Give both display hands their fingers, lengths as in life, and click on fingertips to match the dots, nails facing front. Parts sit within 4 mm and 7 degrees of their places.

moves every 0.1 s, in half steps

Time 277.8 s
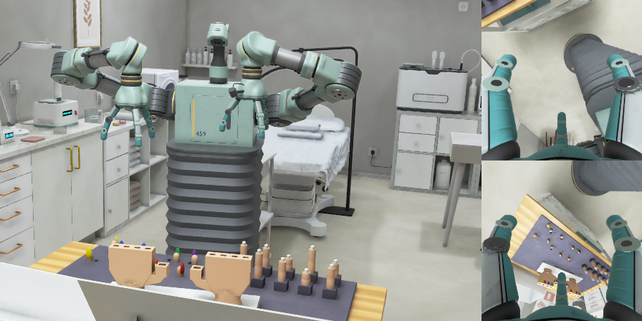C513 R426587693500600500599500488142t500418647i571541647m429541647e371543735 L511581707500600500401500512142t500582647i571459647m429459647e578543708

R501498503t500501500i499500500m501500500 L501498503t500499500i499501500m501501500
R507502497t500509500i492496500m508496500 L508500498t500491500i492505500m508505500
R518508490t500512500i490494500m510494500 L521500489t500488500i490506500m510506500
R534518474500502500500t500511500i491494500m509494500 L543504474t500489500i490505500m510505500
R555528458t500508499i491495499m509495499 L567508461t500492500i491505500m510505500
R573540443500504500500t500506500i491495500m509495500 L590512447t500494500i490505500m510505500
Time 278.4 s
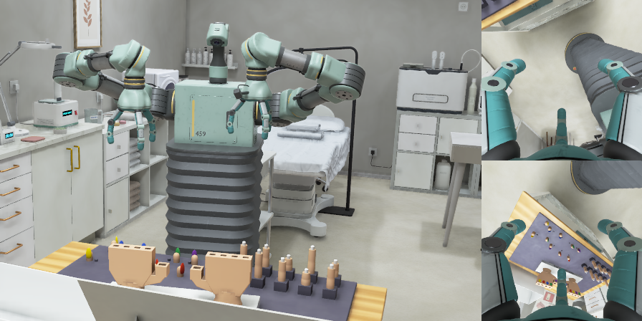C513 R430590690500600500599500488119t500432647i559534647m441534647e375544731 L516582704500600500401500512120t500568647i559466647m442466647e583543711

R584546434t500505500i491495500m509495500 L605514437t500495500i490506500m509506500
R588550431500504500500t500506500i490494500m510494500 L609514434t500495500i491506500m509506500
R584548434t500507500i490494500m510494500 L606514435t500493500i490506500m510506500
R570540444t500508500i490494500m510494500 L590510447t500492500i490506500m510506500
R553530457498502499500t500508500i490494500m510494500 L568508459t500491500i490506500m510506500
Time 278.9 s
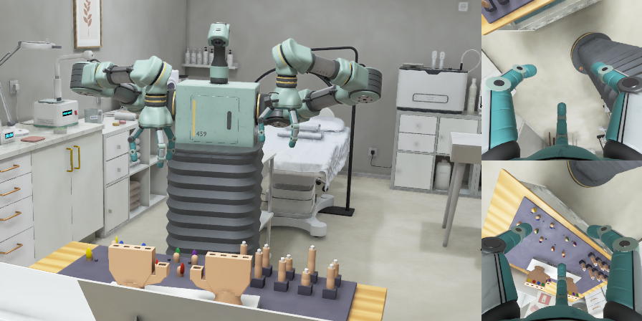C513 R447600676500600501599500486090t500442647i544525647m456525647e391549718 L537585691499600501401499512090t500558647i544475647m456475647e598546720

R531518475t500508500i490494500m510494500 L542502476t500492500i490506500m510506500
R514510488t500508500i490494500m510494500 Lt500492500i489506500m511506500
Rt500508500i489494500m511494500 Lt500492500i489506500m511506500
Rt500511500i489494500m511494500 Lt500489500i489506500m511506500
Rt500512500i495497500m505497500 Lt500488500i495503500m505503500
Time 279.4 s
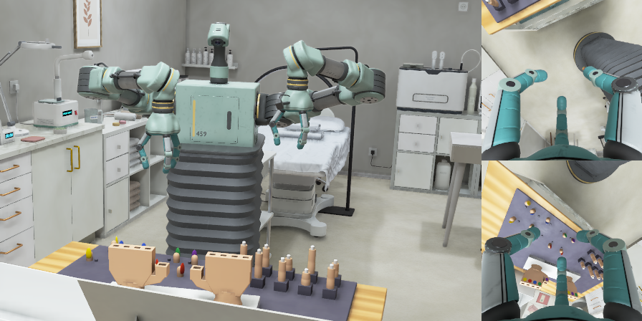C513 R451602672500600500599500485058t500455647i529517647m471517647e395551715 L543586687500600500401500512058t500545647i528484647m472484647e600547723

Rt500512500i495497500m505497500 Lt500488500i495503500m505503500
Rt500512500 Lt500487500
Rt500503499i493496498m507496498 Lt500496499i493504498m507504498
R497496505t500510497i485491494m515491494 Lt500490496i485508494m515508494
R496494507t500503499i498499499m502499499 L494496506t500497500i501499500m499499500
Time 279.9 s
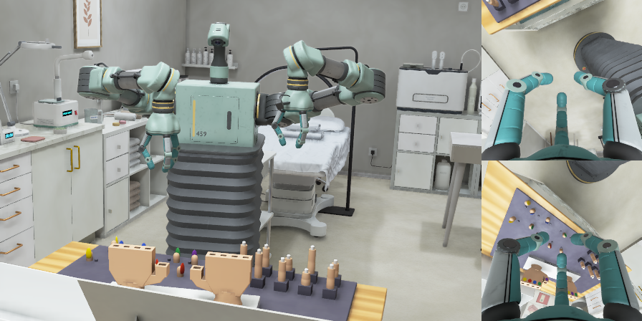C513 R451603672500600500599500485034t500470646i519511645m481511645e395551715 L543586687500600500401500512033t500529646i519489645m481489645e600547723

Rt500508499i494497498m506497498
Rt500499502i508505503m492505503
L498496503
hold
Rt500499500
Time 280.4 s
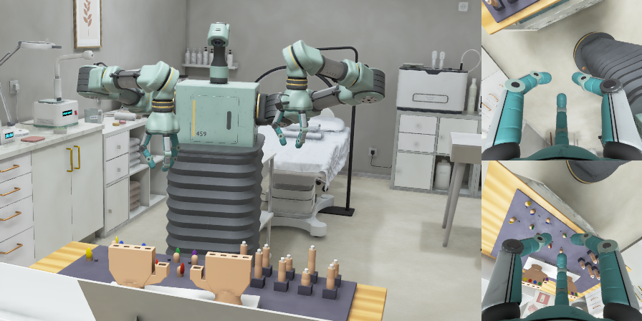C513 R451602673500600500599500485037t500473647i522513646m478513646e395551716 L543585688500600500401500512039t500527647i524486647m476486647e600547723

hold
R498488503e504492498 L498486503e496492495
R498470503e504474498 L498470503e496476495
R498450503e505454499 L498448503e496456495
R498434503e505442499 L498434503e495442497
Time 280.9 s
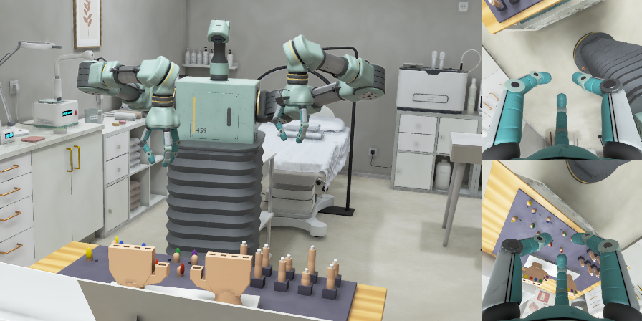C513 R451597673500600500599500485038t500473646i523514646m477514646e395547716 L543580688500600500401500512039t500527647i524486647m476486647e600544723

R498434503e505440499 L498432503e495440497
R498438503e505444499 L498438503e495442497
R498452503e505454496 L498450503e497452493
R498470503e503470495 Le499466495
hold
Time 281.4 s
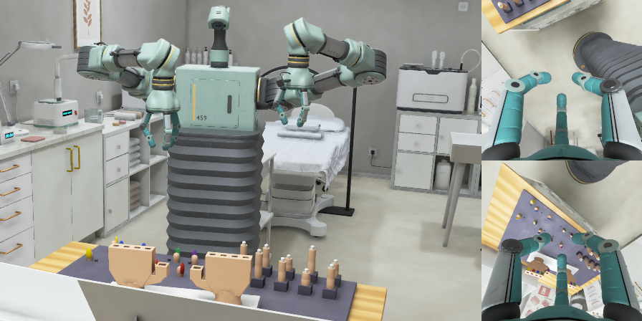C513 R451587673500600500599500485038t500473646i523514646m477514646e395536716 L543570688500600500401500512039t500527647i524486647m476486647e600532723

hold
R498498503 L498498503
hold
hold
hold
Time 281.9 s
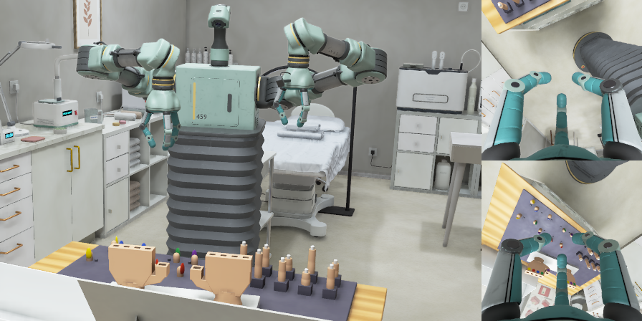C513 R451587673500600500599500485038t500473646i523514646m477514646e395536716 L543570688500600500401500512039t500527647i524486647m476486647e600532723

B502500502
B507502510
B515504523
B524506537
B533508549
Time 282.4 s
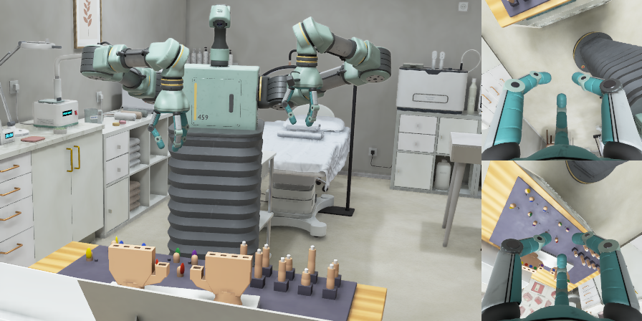C513 R460587665501600500600499492038t500472646i523514646m477514646e401536706 L551570686500600500400500505039t500527647i524486647m476486647e605532724

B540511560
B545513568
B548514574
B550515577
B551515578
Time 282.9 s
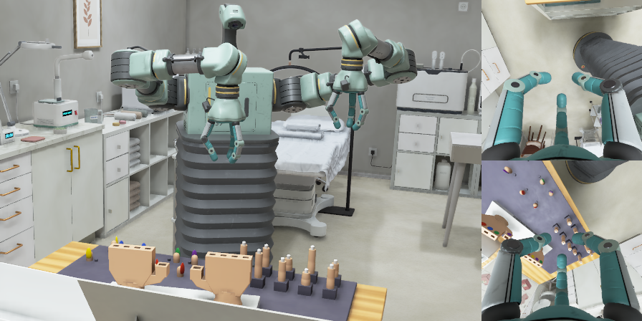C513 R500587638500600500599500516038t500472646i523514646m477514646e430536666 L582570681500600501402500480039t500527647i524486647m476486647e624532731

B550515577
R500496504 B547514573
B543513566
B537510556
B530508546
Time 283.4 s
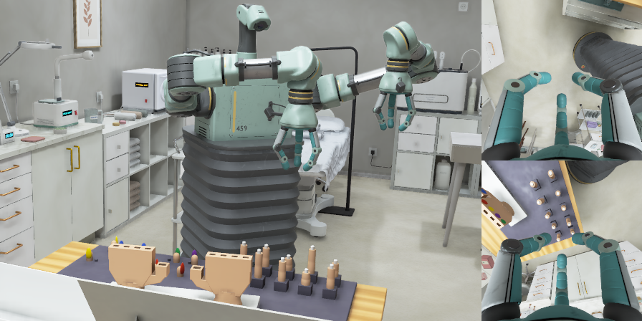C513 R542587624500600500592500539038t500472646i523514646m477514646e468535633 L613571684499600500409500458039t500527647i524486647m476486647e642532744

B522505533
B513503520
hold
hold
hold
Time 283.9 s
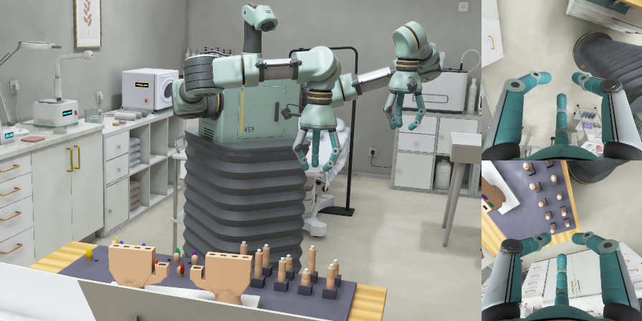C513 R550587623500600500590500543038t500472646i523514646m477514646e479535626 L617570687500600500411500454039t500527647i524486647m476486647e646532748

hold
hold
hold
hold
hold
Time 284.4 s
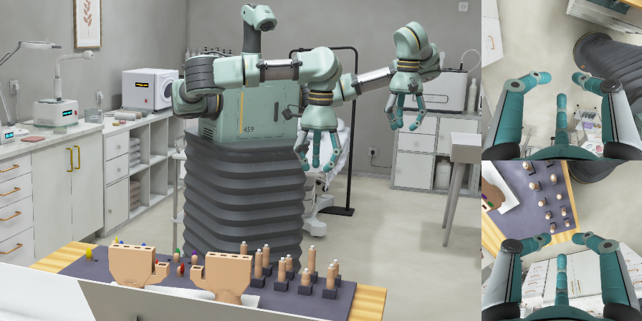C513 R551587622500600500590500543038t500472646i523514646m477514646e480535626 L618570686500600500411500454039t500527647i524486647m476486647e646532747

hold
R498512503 L493496503
R506530501
R517566499
R528594496
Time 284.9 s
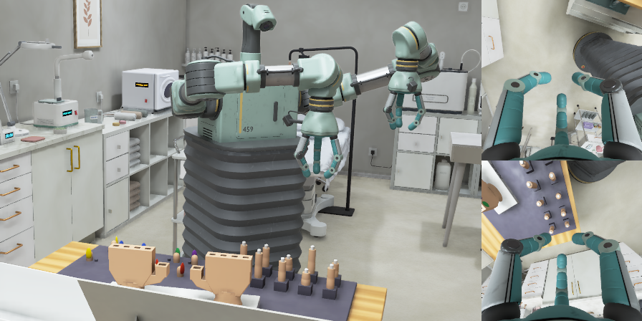C513 R552593622500600500590500543038t500472646i523514646m477514646e481538626 L618570686500600500411500454039t500527647i524486647m476486647e646532747

R534618494
R535628495
R534630497
R534630497
R536630498498500499500
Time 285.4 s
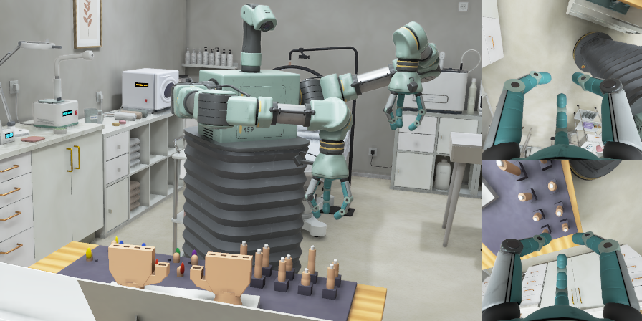C513 R560619621500600501590500543038t500472646i523514646m477514646e489555625 L618570686500600500411500454039t500527647i524486647m476486647e646532747

R534628497
R530614497
R524596498
R513570498
R506548501
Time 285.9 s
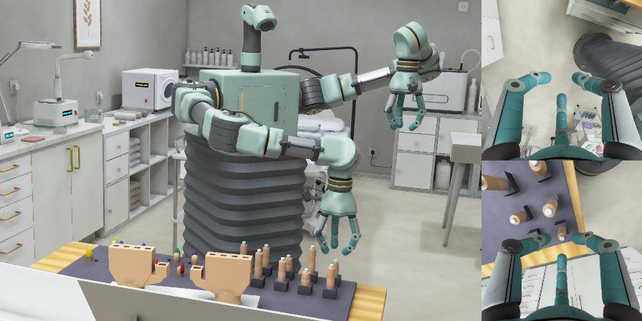C513 R566640620500600500590500543038t500472646i523514646m477514646e496569627 L618570686500600500411500454039t500527647i524486647m476486647e646532747

R499524502
R497510501
hold
hold
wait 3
R497512501t500505500i496497500m504497500
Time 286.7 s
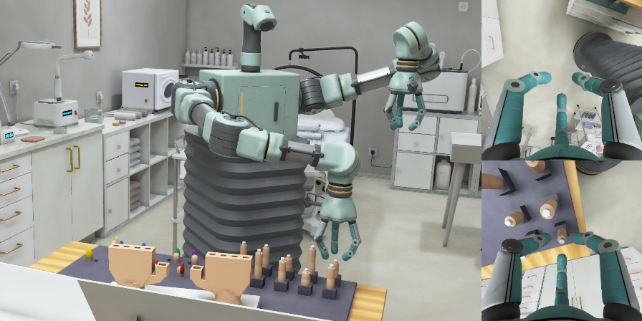C513 R566643620500600500590500543038t500472646i523514646m477514646e496572628 L618570686500600500411500454039t500527647i524486647m476486647e646532747

R499528502
R499542502t500505500i496497500m504497500
R499546502t500505500i496498500m504498500
R499538502t500505500i496498500m504498500
R497528501t500505500i496498500m504498500
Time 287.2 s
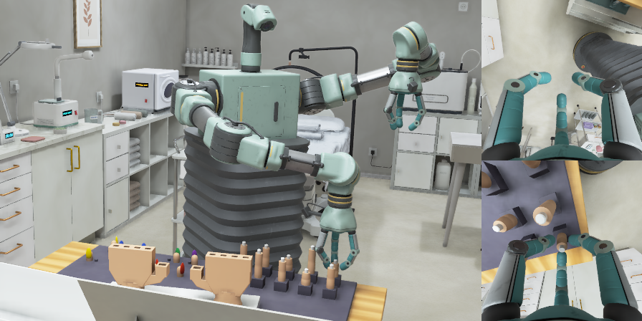C513 R567650620500600500590500543024t500480646i518510647m482510647e497576629 L618570686500600500411500454039t500527647i524486647m476486647e646532747

Rt500505500i496498500m504497500
Rt500505500i496497500m504497500
Rt500505500i496497500m505497500
Rt500499500i495497500m501500500
Rt500508496i489494494m511494494
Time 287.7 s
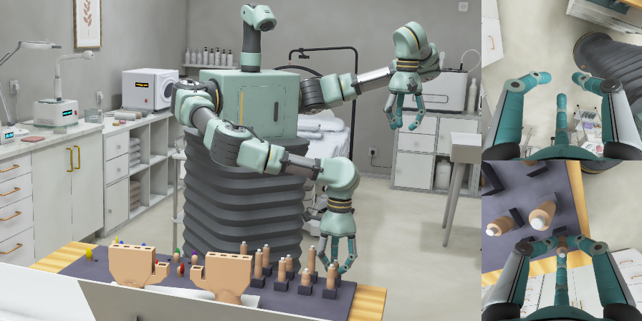C513 R566652620500600500590500543015t500485647i514508648m486508648e498578629 L618570686500600500411500454039t500527647i524486647m476486647e646532747

R497496501t500517491i479488486m521488486
R497484501t500518490i479488485m522488485
R496464502t500516491i481489487m520489487
R493432500
R489408496t500515492
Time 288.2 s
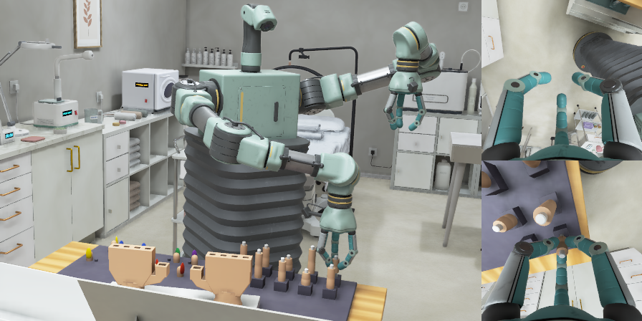C513 R566648620500600500590500543012t500487646i512507646m487507646e497575628 L618570686500600500411500454039t500527647i524486647m476486647e646532747

R474388485500498500500
R456380472500496500500
R436384455500494500500
R420394443500492500500
R407408433500492500500
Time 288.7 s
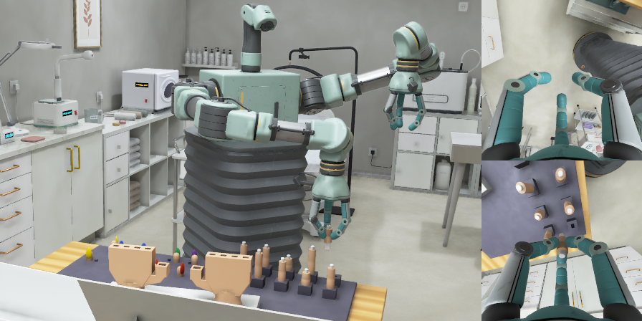C513 R558626614500600499589500546012t500487646i512507646m487507646e488560624 L618570686500600500411500454039t500527647i524486647m476486647e646532747

R400420429502492501500
R395432426502492501500
R393442422
R390450418500494500500
R387458416500494500500
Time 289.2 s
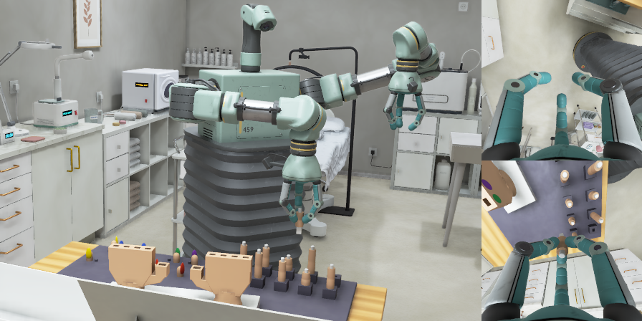C513 R538612598500600500587500550012t500487646i512507646m487507646e471551622 L618570686500600500411500454039t500527647i524486647m476486647e646532748

R384468417500492500500
R384474417500492500500
R389486420
R400494426498496499500
R422512444
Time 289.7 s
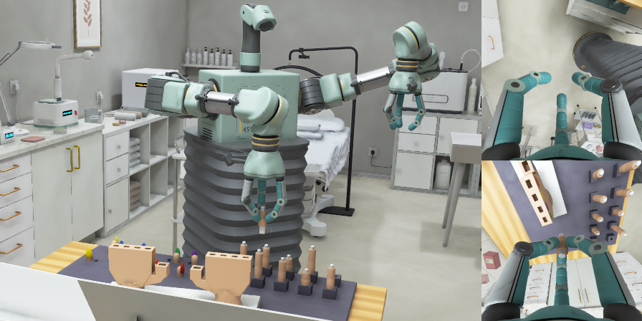C513 R516608581500600500584499554012t500487646i512507646m487507646e457548622 L618570686500600500411500454039t500527647i524486647m476486647e646532748

R446526461
R470534480
R488530493
R496520500499500502500
hold
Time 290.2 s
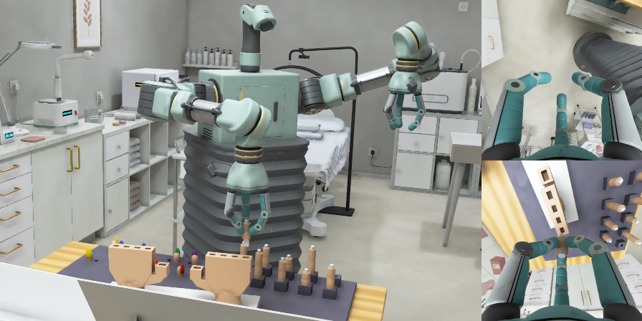C513 R509614576501600500584500554012t500487646i512507646m487507646e454551622 L618570686500600500411500454039t500527647i524486647m476486647e646532747

hold
hold
hold
hold
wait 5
R500496504i480489486m519488487
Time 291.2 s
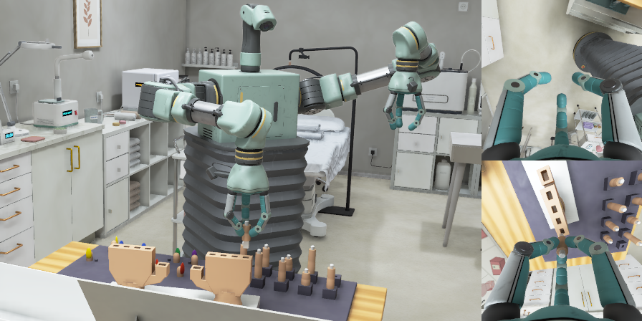C513 R509614576500600500584500554012t500487646i512507646m487507646e454551622 L618570686500600500411500454039t500527647i524486647m476486647e646532747

hold
hold
hold
R499510502
R499522502502500501500
R498528503
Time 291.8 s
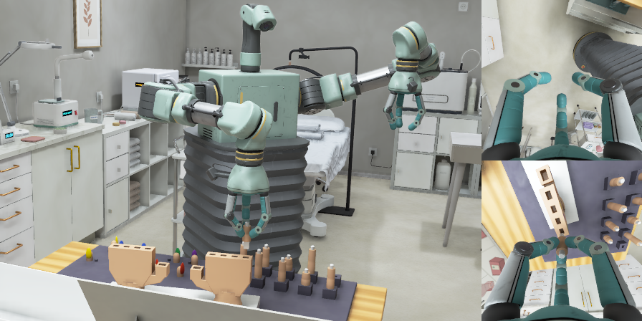C513 R509615576500600500584500554012t500487646i512507646m487507646e454552622 L618570686500600500411500454039t500527647i524486647m476486647e646532747

R498526503
R498522503
R498518503
R498514503
R498512503
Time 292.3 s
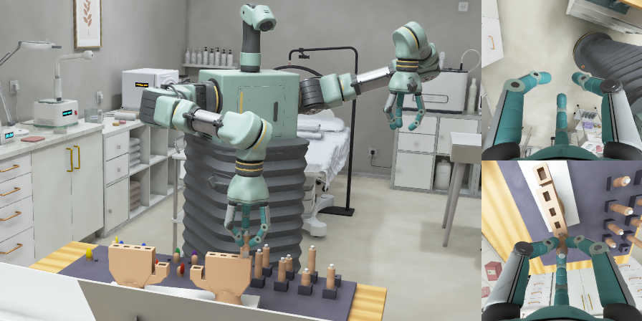C513 R509620576499600501584500554012t500487646i512507646m487507646e455555622 L618570686500600500411500454039t500527647i524486647m476486647e646532747

hold
R498506503
Rt500517490i478486484m522487485
Rt500519489i476485482m525486483
Rt500521487i474484479m527484480
hold
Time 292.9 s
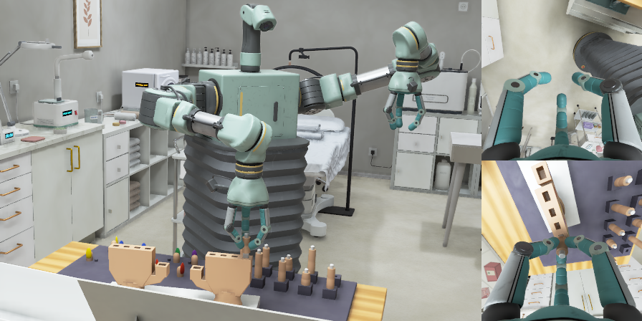C513 R509621576500600500584500554012t500487646i512507646m487507646e455556622 L618570686500600500411500454039t500527647i524486647m476486647e646532747

R496506502i474484480
R496516502
R496526502
R496532502
R496530502
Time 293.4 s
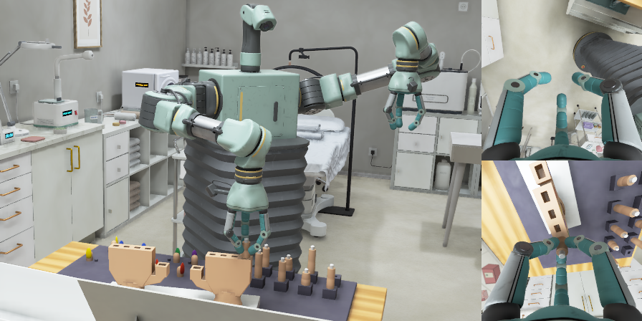C513 R509625576500600500584500554011t500487645i512507646m487507646e455557622 L618570686500600500411500454039t500527647i524486647m476486647e646532747

hold
hold
hold
hold
R496508502t500516492i480488487m521488487
R498502503t500506497i493496496m508496496
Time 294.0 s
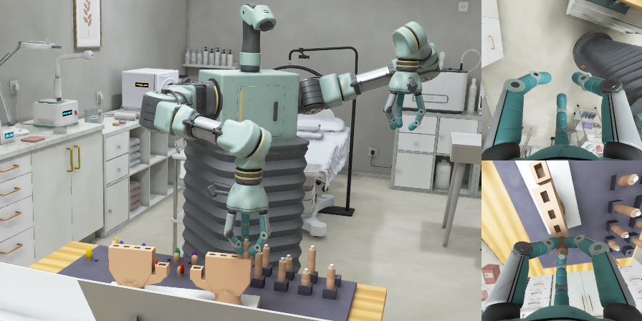C513 R509625576500600500584500554012t500487646i512507646m487507646e455558622 L618570686500600500411500454039t500527647i524486647m476486647e646532747

R498498503t500499500i501500500m499500500
R498490503t500498500i501501500m498501500
R498468503500502500500t500497500i502501500m497501500
R501442505500504500500t500496500i503502500m497502500
R520414514498514499500t500489500i509505500m492505500
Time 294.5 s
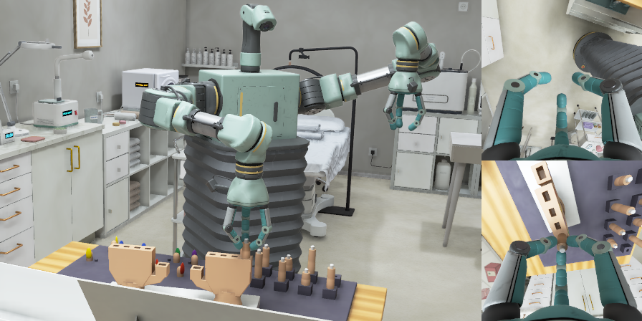C513 R509620576500600501585500553021t500482646i516509646m483509646e455556622 L618570686500600500411500454039t500527647i524486647m476486647e646532747

R540404526498524499500
R571422540498536499500t500493501
R595454552500546500500
R611494559500550500500
R618522561500552500500t500499500m499501500
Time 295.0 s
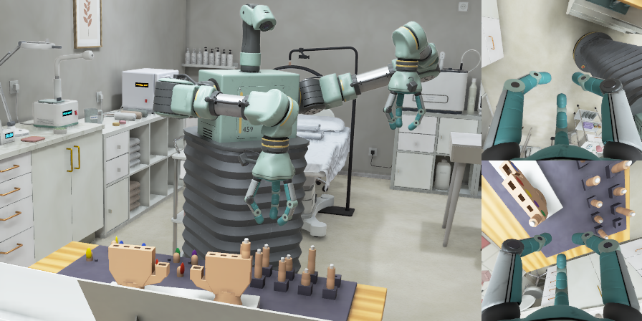C513 R525609584500600500596500529038t500473647i523513646m476513646e463549622 L618570686500600500411500454039t500527647i524486647m476486647e646532747

R613544560500552500500
R610556558500552500500
R605566558501552498500
R602572556501552498500
R597578553501552498500
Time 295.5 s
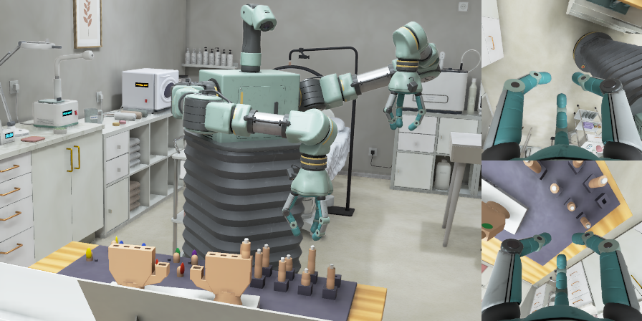C513 R548622595500600500600500493039t500472647i523513646m476514646e480557623 L618570686500600500411500454039t500527647i524486647m476486647e646532747

R590580549500548500500
R574578540498536499500
R555572533498524499500
R532556521
R513540513
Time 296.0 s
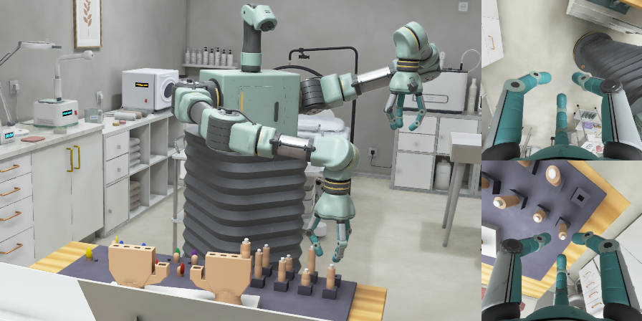C513 R561637602500600500596500472039t500472647i523513646m476514646e494569626 L618570686500600500411500454039t500527647i524486647m476486647e646532747

R502522504
hold
hold
hold
hold
hold
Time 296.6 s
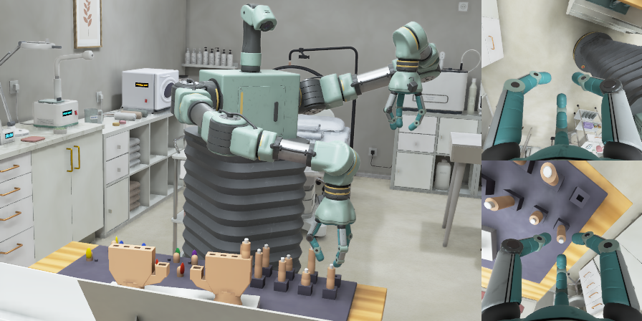C513 R562639602500600500596500472039t500472647i523513646m476514646e495571627 L618570686500600500411500454039t500527647i524486647m476486647e646532747

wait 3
R495496501
R493496500
hold
R495498501
hold
hold
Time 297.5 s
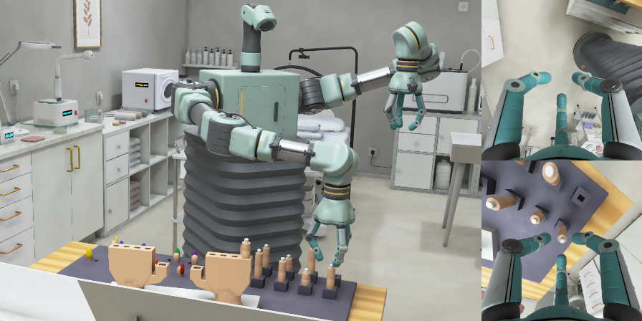C513 R561639602500600500596500472039t500472647i523513646m476514646e495571627 L618570686500600500411500454039t500527647i524486647m476486647e646532747

R496516502t500505500i496498500m504498500
R496536502
R496554502t500505500
R497558501t500505500i496498500m504498500
R497548501t500505500i496498500
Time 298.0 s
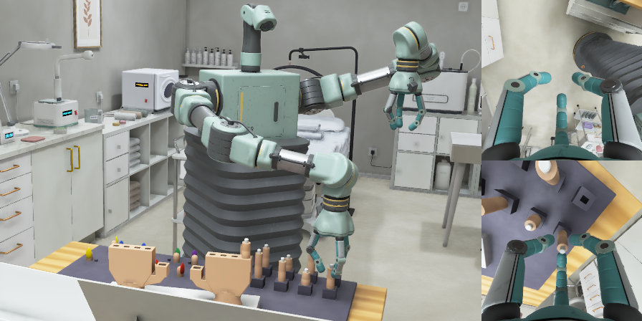C513 R561647602500600500596500472027t500479647i519511646m480511646e495575628 L618570686500600500411500454039t500527647i524486647m476486647e646532747

R497532501t500505500i496498500m504498500
R495516501t500505500i496498500m504498500
R496506502t500505500i496498500
Rt500505500i496498500m504498500
Rt500501500i501500500m504498500
